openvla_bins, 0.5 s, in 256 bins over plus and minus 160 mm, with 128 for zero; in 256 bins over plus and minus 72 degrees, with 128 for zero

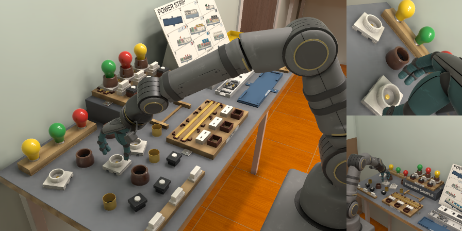R -144 94 829, -1 84 55, -89 -26 38, 47, tips 13 9 105, 20 69 105, 5 69 105. Base. Camera 578, 0 -84 -54

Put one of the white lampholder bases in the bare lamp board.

127 139 137 127 128 127 128 128 131 128 128 125 128 128 125 128 128 128 128
